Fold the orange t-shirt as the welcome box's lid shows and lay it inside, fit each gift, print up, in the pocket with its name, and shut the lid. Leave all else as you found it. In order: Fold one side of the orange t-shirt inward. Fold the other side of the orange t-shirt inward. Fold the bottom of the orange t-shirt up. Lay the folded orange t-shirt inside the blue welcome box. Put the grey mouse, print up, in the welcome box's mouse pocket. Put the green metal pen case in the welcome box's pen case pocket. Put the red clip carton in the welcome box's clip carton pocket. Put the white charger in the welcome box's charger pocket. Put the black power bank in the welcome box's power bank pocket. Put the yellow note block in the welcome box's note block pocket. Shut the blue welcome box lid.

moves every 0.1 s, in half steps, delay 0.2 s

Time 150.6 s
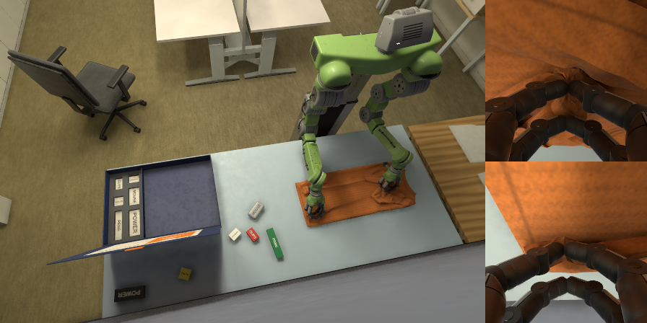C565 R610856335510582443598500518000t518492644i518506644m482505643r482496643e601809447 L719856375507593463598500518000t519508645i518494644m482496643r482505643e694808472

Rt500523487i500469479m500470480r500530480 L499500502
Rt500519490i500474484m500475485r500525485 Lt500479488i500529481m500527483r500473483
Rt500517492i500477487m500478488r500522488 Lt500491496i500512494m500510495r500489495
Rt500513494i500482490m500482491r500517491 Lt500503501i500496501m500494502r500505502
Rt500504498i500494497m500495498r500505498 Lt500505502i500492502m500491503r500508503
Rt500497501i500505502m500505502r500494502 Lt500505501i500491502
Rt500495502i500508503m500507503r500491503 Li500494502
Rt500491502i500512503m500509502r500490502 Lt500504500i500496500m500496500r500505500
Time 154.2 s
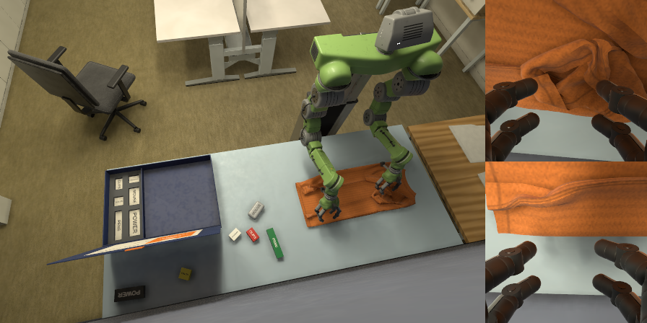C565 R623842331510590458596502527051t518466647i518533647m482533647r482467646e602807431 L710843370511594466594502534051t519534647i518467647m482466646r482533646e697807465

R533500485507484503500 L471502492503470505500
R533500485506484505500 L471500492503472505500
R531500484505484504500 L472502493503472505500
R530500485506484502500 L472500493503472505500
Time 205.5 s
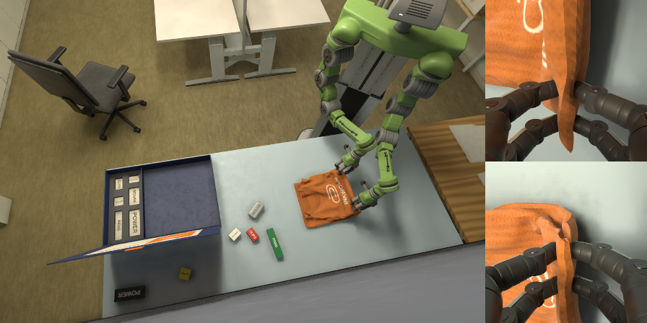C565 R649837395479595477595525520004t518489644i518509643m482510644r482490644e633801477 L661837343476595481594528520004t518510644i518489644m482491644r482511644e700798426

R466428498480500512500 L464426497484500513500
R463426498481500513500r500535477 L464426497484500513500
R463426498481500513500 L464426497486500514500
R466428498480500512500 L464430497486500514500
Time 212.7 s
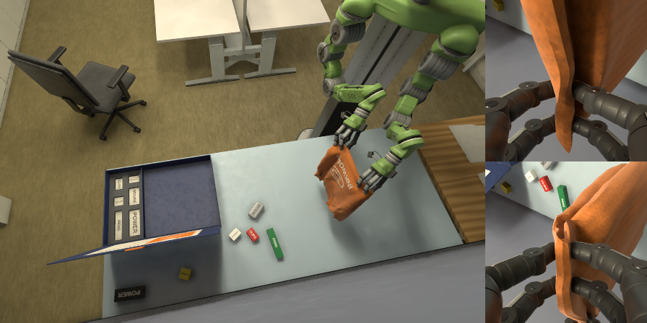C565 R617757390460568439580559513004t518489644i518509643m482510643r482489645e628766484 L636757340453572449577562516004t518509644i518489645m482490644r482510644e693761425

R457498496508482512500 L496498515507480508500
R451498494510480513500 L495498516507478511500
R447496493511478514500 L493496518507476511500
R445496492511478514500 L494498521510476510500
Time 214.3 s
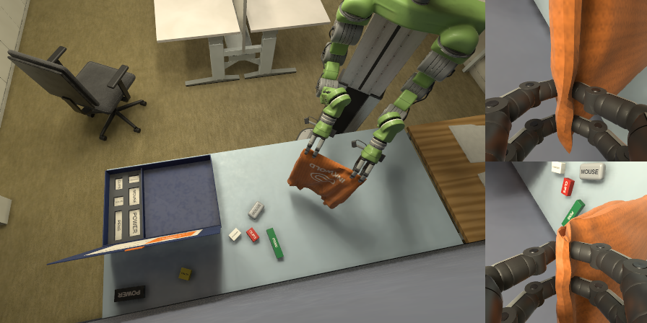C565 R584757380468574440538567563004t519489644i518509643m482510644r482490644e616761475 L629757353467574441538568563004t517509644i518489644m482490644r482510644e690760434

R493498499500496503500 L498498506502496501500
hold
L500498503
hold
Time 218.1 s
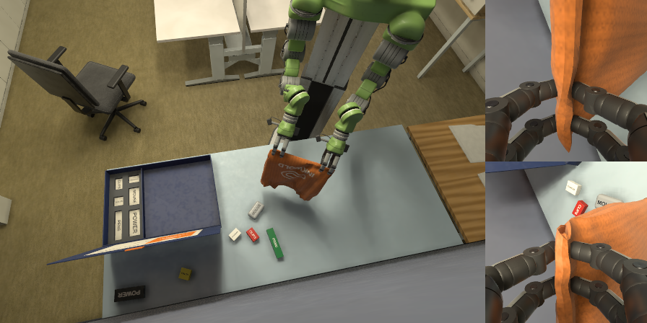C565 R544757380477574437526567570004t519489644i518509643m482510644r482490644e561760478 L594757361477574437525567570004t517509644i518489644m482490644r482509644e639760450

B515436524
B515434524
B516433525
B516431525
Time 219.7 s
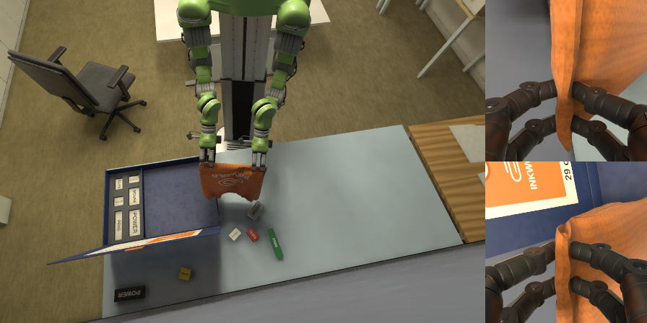C565 R467757363496574433505567574004t519489644i518509643m482510644r482490644e455760462 L520757360496574433504567574004t517509644i518489644m482490644r482509644e539760457

B515436523
B514438523
Rr500535477 B514440522
B513442521
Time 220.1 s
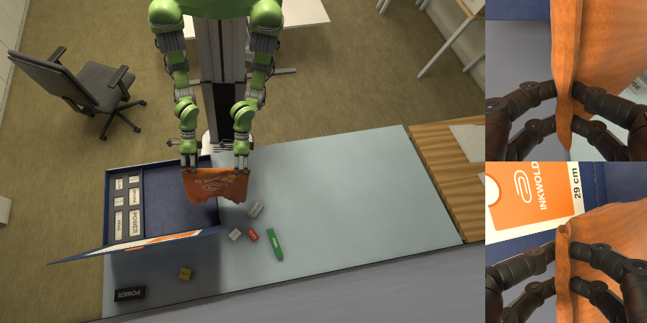C565 R450757356501574433499567574004t519489644i518509643m482510644r482490644e431760453 L503757356500574433499567574004t517509644i518489644m482491644r482509644e515760455

Ri500467479 B512445520
Rm500466478 B512447520
B511450519
B511453517
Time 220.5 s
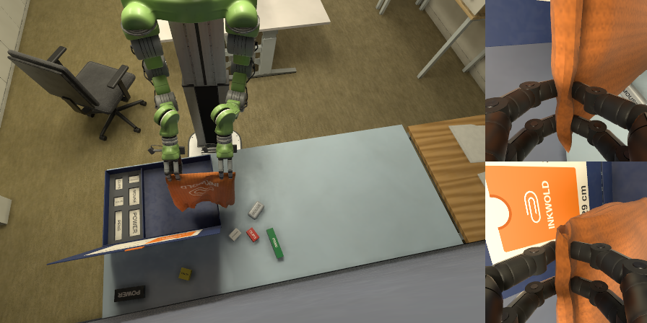C565 R435757349505574433495567574004t519489644i518509643m482510644r482490644e411760445 L488757352505574433495567574004t517509644i518489644m482491644r482509644e495760452

B510456516
B509459515
B508462514
B507466512
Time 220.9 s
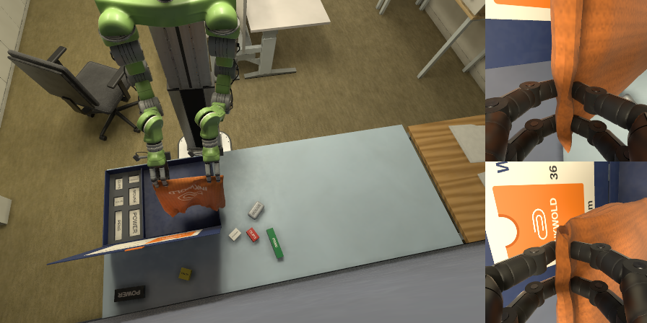C565 R424757342509574433491567574003t519489644i518509643m482510644r482490644e396760438 L477757348508574433491567574004t517509644i518489644m482491644r482509644e478760448

B507470511
B506474510
B505478508
B504481507
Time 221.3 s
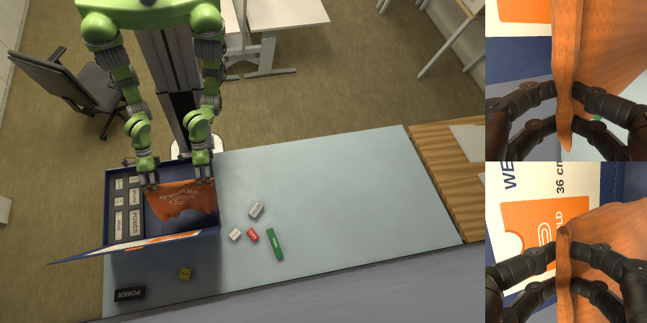C565 R416757337511574434489567573003t519489644i518509643m482510644r482490644e385760432 L468757345510574434488567573004t517509644i518489644m482491644r482509644e467760445

B503485505
B502489504
B501494502
hold
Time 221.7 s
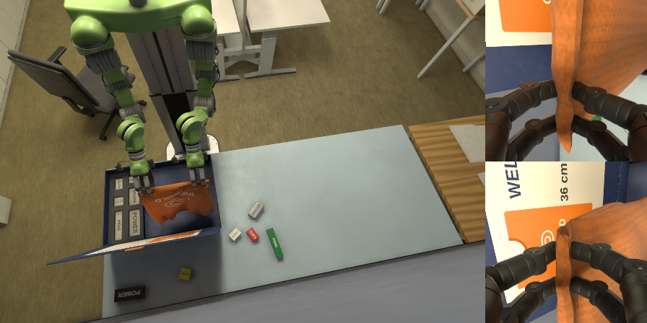C565 R412757334512574434487567573003t519489644i518509643m482510644r482490644e379760429 L464757343511574434487567573004t517509644i518489644m482491644r482509644e462760444

hold
hold
hold
hold
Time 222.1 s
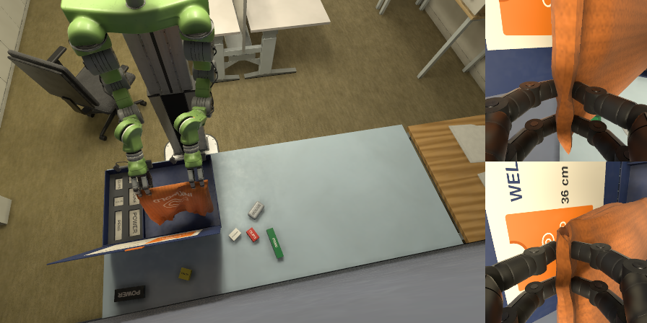C565 R411757334512574434487567573003t519489644i518509643m482510644r482490644e379760429 L464757343512574434487567573004t517509644i518489644m482491644r482509644e461760443

hold
hold
hold
hold
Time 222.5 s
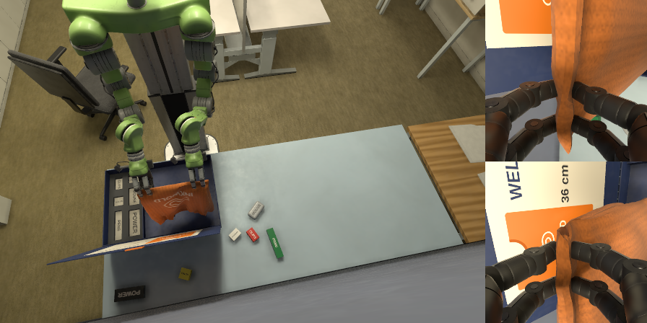C565 R412757334512574434487567573003t519489644i518509643m482510644r482490644e379760429 L464757343511574434487567573004t517509644i518489644m482491644r482509644e461760443

hold
hold
hold
R498498493 L498498493
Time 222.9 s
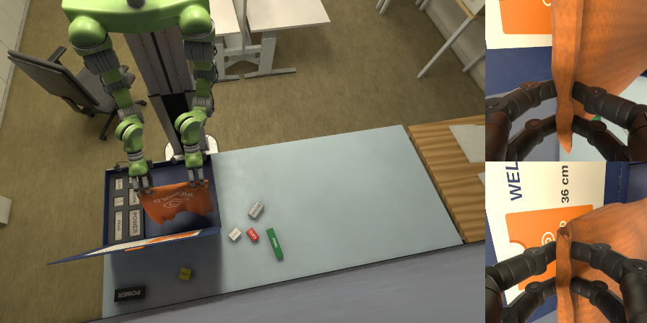C565 R412757334512574434487567573003t519489644i518509643m482510644r482490644e379760429 L464757343511574434487567573004t517509644i518489644m482491644r482509644e461760443

R498498483 L498498483
R498500470 L498500470
R499504460 L497504462500498500500
R499506450502498501500 L498504455
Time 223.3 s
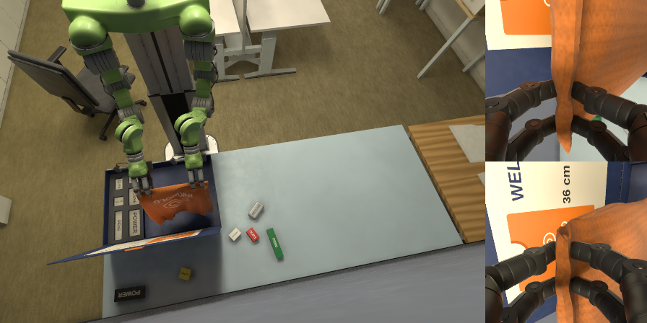C565 R412757332512574434487567573003t519489644i518509643m482510644r482490644e380759426 L464757340512574434487567573004t517509644i518489644m482491644r482509644e461759440

R499506448 L498506452500498500500
R499508450 L499510453
R498512455 L498510455
R500514459500498500500 L500512459500498500500
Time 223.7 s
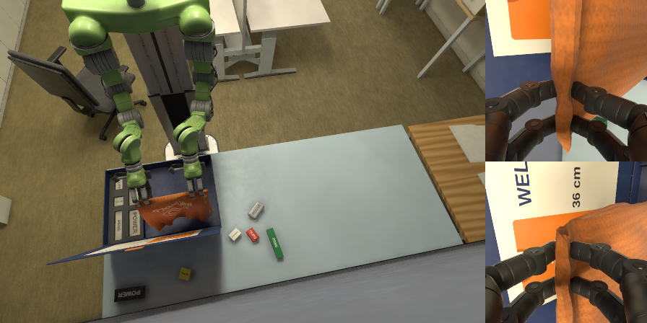C565 R412758321512575435486566574003t519489644i518509643m482510644r482490644e381757418 L463759330513575435486566574004t517509644i518489644m482491644r482509644e460756433

R503516461 L502514463
R503518464 L504518467502500501500
R504520467500498500500 L505522471
R505528471 L504528473
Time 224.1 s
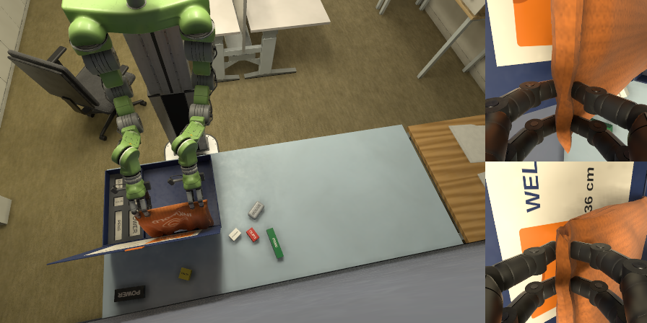C565 R412761312513576436486565574003t519489644i518509643m482510644r482490644e382756414 L463761322513575436486566574004t517509644i518489644m482491644r482509644e460755428

R506534474502500501500 L505534475
R506536479 L506536479500498500500
R503534484 L504534485
R502530491 L502526491500500500500
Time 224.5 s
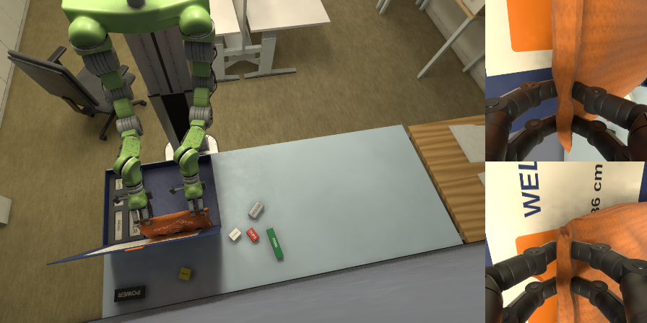C565 R413768305513577437485564575003t519489644i518509643m482510644r482490644e382755409 L465769315513576436485565575004t517509644i518489644m482491644r482509644e461754424

R501520496 L501520496
R501508498
L500502503
R500498503
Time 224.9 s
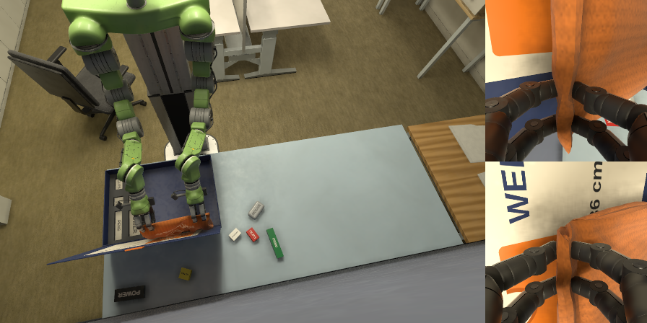C565 R414774302512576437485564575003t519489644i518509643m482510644r482490644e382757409 L465774312513576437485564575004t517509644i518489644m482491644r482509644e461755424

hold
hold
hold
hold
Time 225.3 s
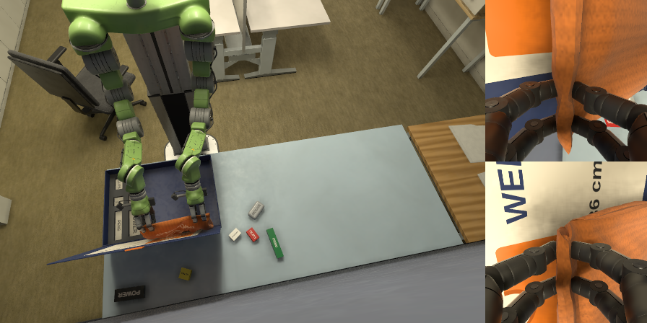C565 R414775302513576437485565575003t519489644i518509643m482510644r482490644e382757409 L465774312513576437485565575004t517509644i518489644m482491644r482509644e461755424

L502496504
hold
hold
hold
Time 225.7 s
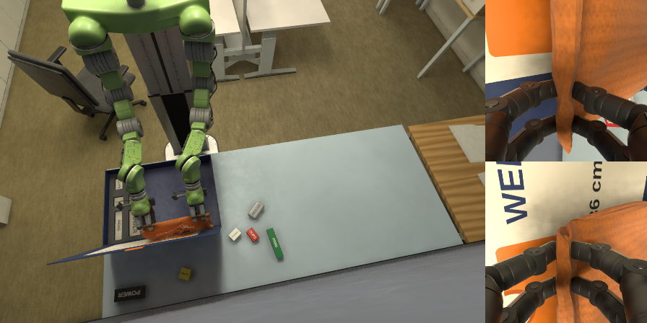C565 R414775302513576437485565575003t519489644i518509643m482510644r482490644e382757409 L465774312513576437485565575004t517509644i518489644m482491644r482509644e461755424

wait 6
R497500507 L498502509502500501500
R493504515502500501500 L495506516
R488510524 L490510525
R485514531502500501500 L486512530502500501500
R481518539503500500500 L483518537
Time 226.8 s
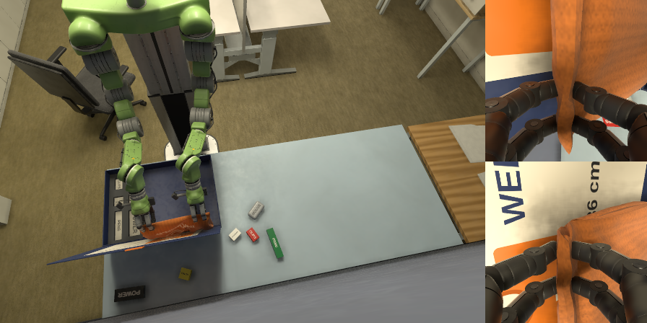C565 R413775304512577437485564575003t519489644i518509643m482510644r482490644e382758411 L465776314512577437485564576004t517509644i518489644m482491644r482509644e461756426

R482520542504500501500 L481520539503500500500
R484524541 L484526541504500501500
R487526541503500503500 L489524540504500501500
R490528541504500501500r500535477 L492528542504500501500
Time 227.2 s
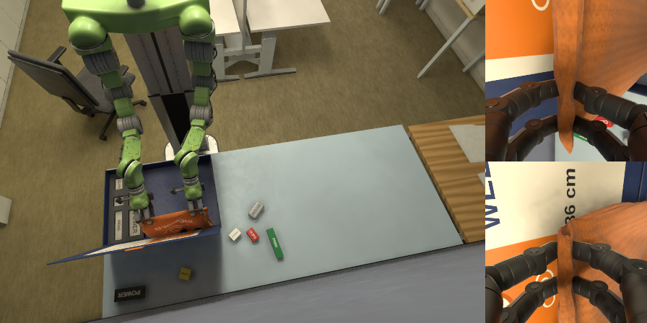C565 R409779311512578439485562577003t519489644i518509643m482510644r482490644e379762418 L461779321512578439485563577004t517509644i518489644m482491644r482509644e460760432

R493526541504500501500 L493528541504500501500
R493528541504500501500 L493528541504500501500
R493528541506500502500 L493528541504500501500
R493528541506500502500 L493528541506500502500
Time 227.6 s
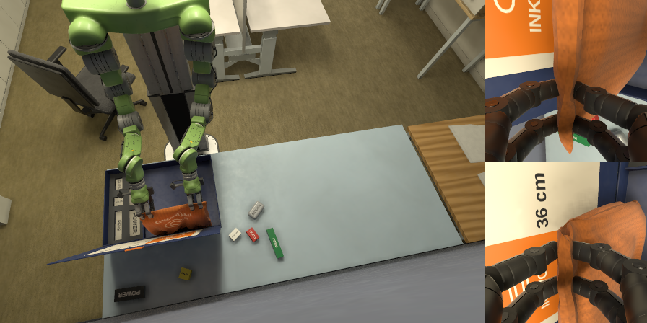C565 R407786319512580441485560578003t519489644i518509643m482510644r482490644e377766425 L459786330512580441485560579004t517509644i518489644m482491644r482509644e460764439

R493530541504500501500 L493530541
R493532541504500501500 L493530538504500501500
R493532541504500501500t500523487 L494532539504500501500
R493530538504500501500 L493530538504500501500t501476486r500466478
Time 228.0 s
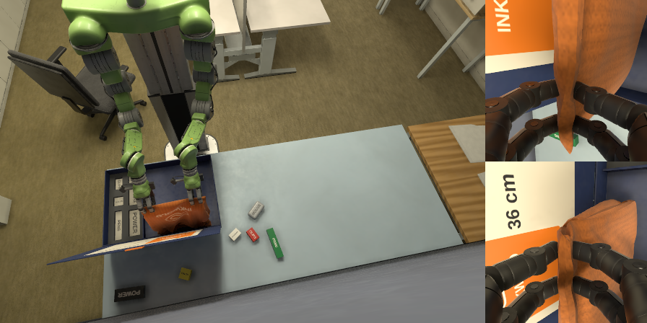C565 R406792327511582444485557580003t519489644i518509643m482510644r482490644e375769432 L458792338511582444485557580004t517509644i518489644m482491644r482509644e460766446

R493532538506500502500 L494534539506500502500
R493534538 L493534538
R493534538504498501500t499523487 L493534538504498501500
R493536538504498501500 L494534536504498501500
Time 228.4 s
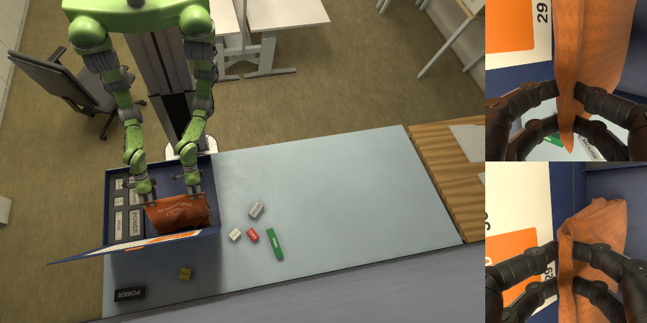C565 R404798334510584446485555582003t519490644i518509644m482510644r482490644e373770437 L456798344510584446485555582004t517509644i518489644m482491644r482509644e461768451

R494536536506500502500 L494534536506500502500
R494538536506500502500 L494538536506500502500
R494536533504500501500 L495538535504500501500
R495536532504500501500 L495534532504500501500
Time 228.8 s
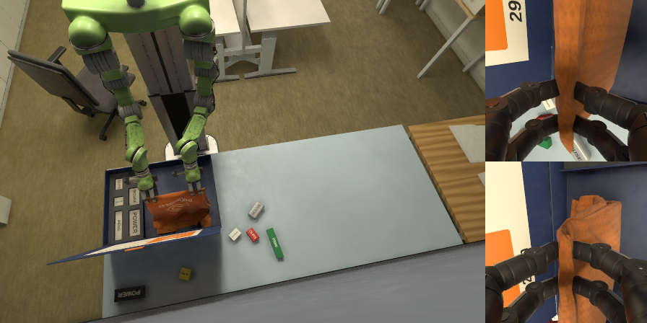C565 R403806342510585449484552584003t519490644i518509644m482510644r482490644e371773444 L455806352510585449484552584004t517509644i518489644m482491644r482510644e461770458

R496530527 L496528527
R498522522503500500500 L496522520503500500500m500534478
R497516516 L497516516503500500500
L498508509
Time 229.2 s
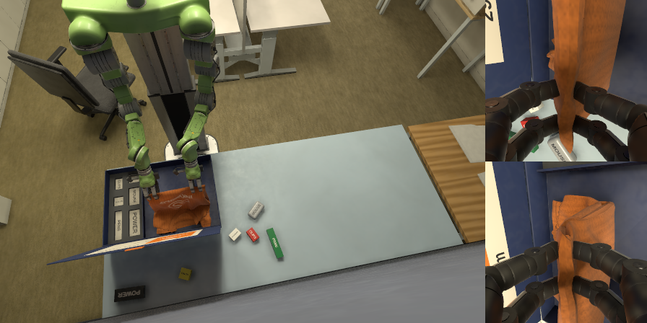C565 R402814349509587452484549586003t519490644i518509644m482510644r482490644e368774450 L454814359509587452484549585004t517510644i518489644m482491644r482510644e462772464

Rm500465477
hold
hold
hold
